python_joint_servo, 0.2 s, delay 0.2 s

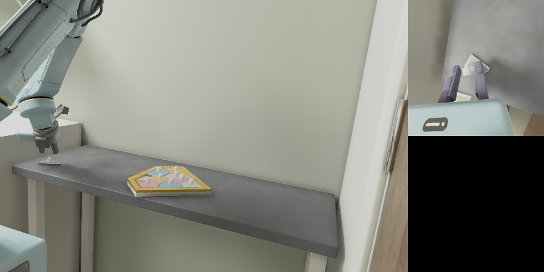R joints 17 37 49 136 -141 36 -68, 488 175 47, 54 24 -81, 40 -92 0, 28. Torso joints 424. Camera -265 -555 329, 93 31 -20, 34 -94 9
arm.servo_j([0.302, 0.638, 0.857, 2.377, -2.458, 0.622, -1.183])
arm.gripper.move(0.028)
torso.move(0.424)

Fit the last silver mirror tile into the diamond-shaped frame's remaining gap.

arm.servo_j([0.289, 0.697, 0.848, 2.385, -2.532, 0.690, -1.165])
